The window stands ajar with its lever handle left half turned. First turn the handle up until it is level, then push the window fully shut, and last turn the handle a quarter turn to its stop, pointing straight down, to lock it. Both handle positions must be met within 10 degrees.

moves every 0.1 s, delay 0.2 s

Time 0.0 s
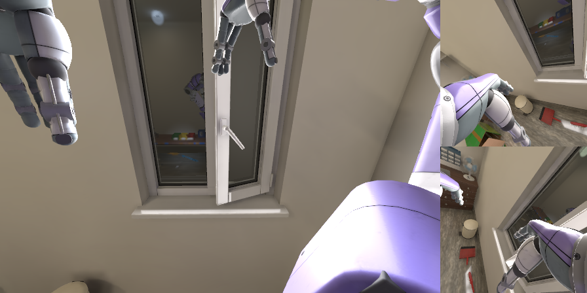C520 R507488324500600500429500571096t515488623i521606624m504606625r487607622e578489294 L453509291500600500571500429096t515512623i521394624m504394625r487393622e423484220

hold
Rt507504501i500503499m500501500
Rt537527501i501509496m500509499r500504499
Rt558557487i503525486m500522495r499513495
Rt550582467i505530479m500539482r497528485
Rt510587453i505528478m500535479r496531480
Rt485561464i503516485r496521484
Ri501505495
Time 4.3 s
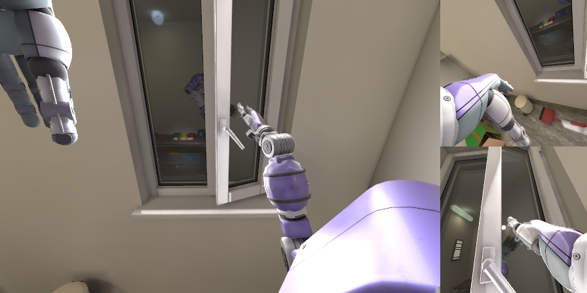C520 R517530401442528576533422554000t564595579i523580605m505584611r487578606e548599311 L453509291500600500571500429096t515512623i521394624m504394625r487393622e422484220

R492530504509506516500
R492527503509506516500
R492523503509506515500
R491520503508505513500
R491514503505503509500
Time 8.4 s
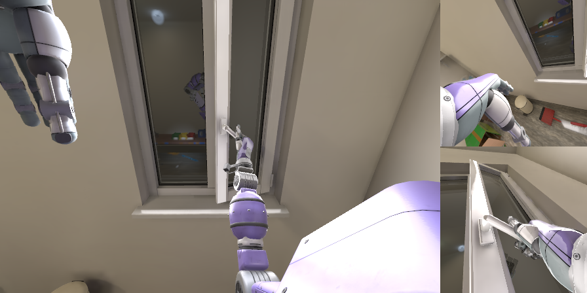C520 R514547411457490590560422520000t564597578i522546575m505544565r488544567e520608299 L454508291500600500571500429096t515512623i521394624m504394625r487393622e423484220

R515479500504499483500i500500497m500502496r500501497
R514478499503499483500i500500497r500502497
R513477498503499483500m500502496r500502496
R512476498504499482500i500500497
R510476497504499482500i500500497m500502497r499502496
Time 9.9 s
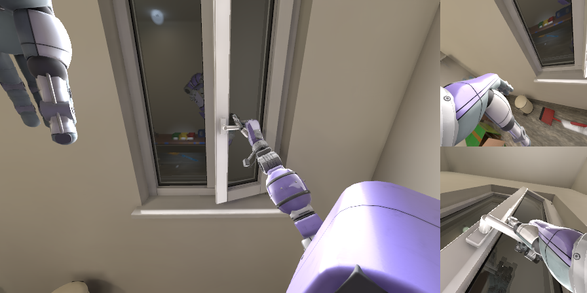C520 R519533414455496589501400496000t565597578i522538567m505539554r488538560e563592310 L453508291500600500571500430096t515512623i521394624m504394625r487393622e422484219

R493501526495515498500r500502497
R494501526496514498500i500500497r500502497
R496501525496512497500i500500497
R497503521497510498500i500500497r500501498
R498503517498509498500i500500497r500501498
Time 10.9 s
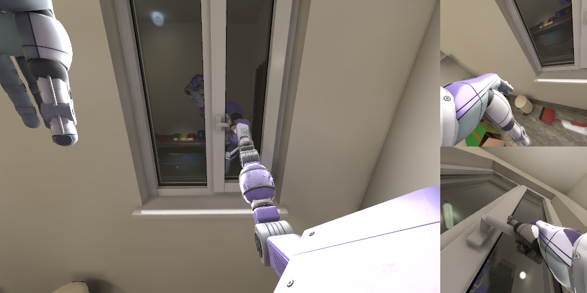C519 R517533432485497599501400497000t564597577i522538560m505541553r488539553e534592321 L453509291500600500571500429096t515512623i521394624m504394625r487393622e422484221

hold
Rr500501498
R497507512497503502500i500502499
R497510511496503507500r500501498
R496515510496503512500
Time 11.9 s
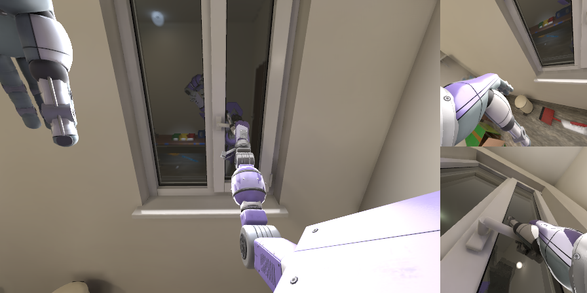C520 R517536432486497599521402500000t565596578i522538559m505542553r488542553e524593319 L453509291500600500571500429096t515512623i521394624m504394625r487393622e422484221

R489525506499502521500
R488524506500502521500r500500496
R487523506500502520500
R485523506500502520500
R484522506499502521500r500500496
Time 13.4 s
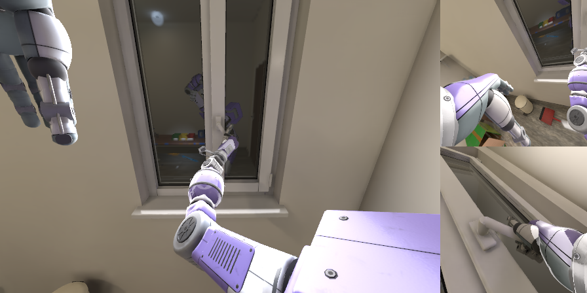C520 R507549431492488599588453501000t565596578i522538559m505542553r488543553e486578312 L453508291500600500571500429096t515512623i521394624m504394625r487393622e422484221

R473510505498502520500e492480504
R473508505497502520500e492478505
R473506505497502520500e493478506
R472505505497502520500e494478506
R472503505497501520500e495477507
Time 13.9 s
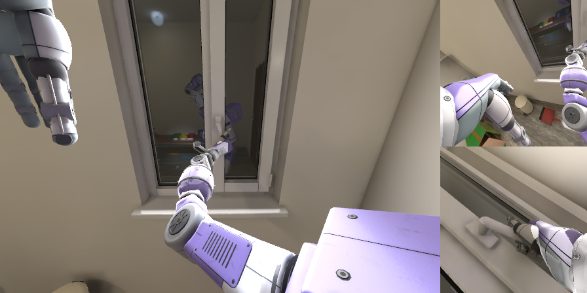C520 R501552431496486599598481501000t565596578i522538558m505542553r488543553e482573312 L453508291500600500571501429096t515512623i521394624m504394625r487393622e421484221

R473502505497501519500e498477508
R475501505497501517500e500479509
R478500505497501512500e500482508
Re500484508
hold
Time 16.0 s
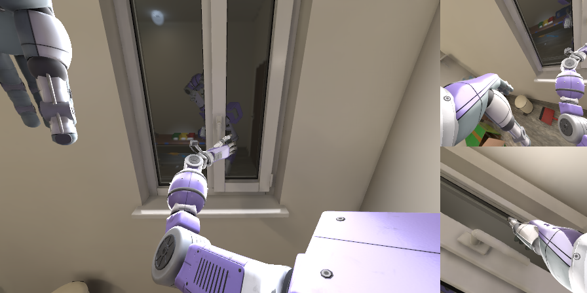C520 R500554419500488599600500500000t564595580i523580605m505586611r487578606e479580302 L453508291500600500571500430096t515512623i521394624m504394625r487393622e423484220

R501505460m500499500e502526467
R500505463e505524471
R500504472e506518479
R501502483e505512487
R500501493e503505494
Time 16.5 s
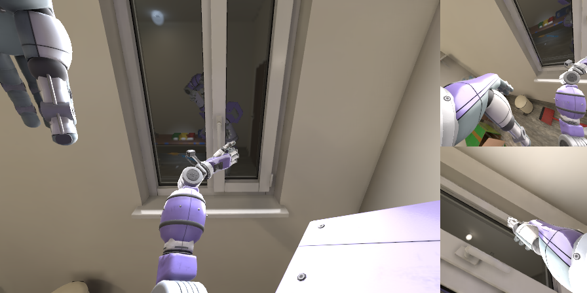C520 R500557399500488599600500500000t564595580i523580605m505584611r487578606e479592286 L453509291500600500571500429096t515512623i521394624m504394625r487393622e423484220

R500501498e501502498
hold
hold
hold
hold
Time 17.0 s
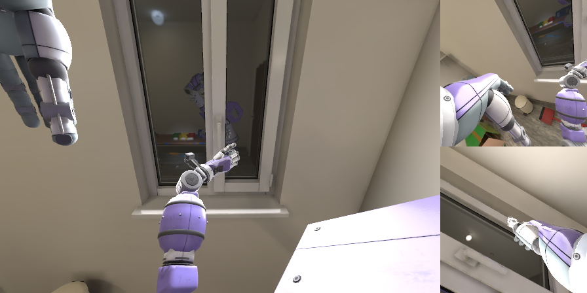C520 R500557396500488599600500500000t564595580i523580605m505584611r487578606e480595282 L453509291500600500571500430096t515512623i521394624m504394625r487393622e423484220

hold
hold
hold
hold
hold
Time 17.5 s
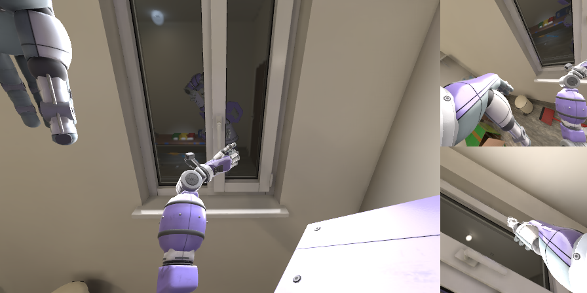C520 R500557396500488599600500500000t564595580i523580605m505584611r487578606e480595282 L453509291500600500571500429096t515512623i521394624m504394625r487393622e423484220

done
